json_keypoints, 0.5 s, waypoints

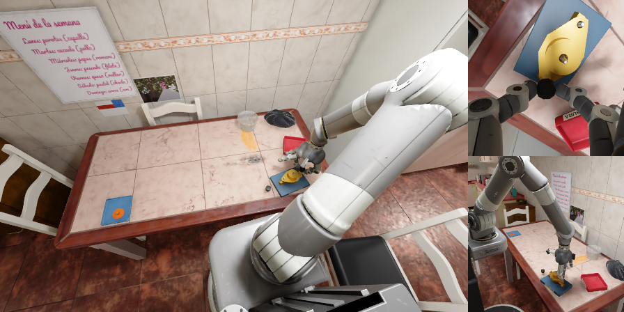R 388 -317 114, 0 0 -100, 83 56 0, 21, tips 0 -23 175, 30 111 168, 0 21 178, -30 106 172. Base. Camera 10 137 902, 56 -15 -82, -27 -96 0
{"arm": {"points": [388.7, -317.3, 234.3, 371.3, -328.9, 114.4, 405.7, -306.0, 114.3], "thumb": [0.0, -23.4, 175.4], "index": [30.3, 110.5, 168.4], "middle": [0.0, 21.3, 177.8], "ring": [-30.3, 105.8, 171.7]}, "base": [0.0, 0.0, 0.000]}

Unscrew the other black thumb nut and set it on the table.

{"arm": {"points": [388.6, -317.4, 236.5, 380.8, -328.2, 116.5, 396.3, -306.9, 116.5], "thumb": [0.0, -7.5, 169.5], "index": [30.3, 101.9, 173.3], "middle": [0.0, -3.5, 167.8], "ring": [-30.3, 108.8, 169.3]}, "base": [0.2, 0.0, 0.001]}
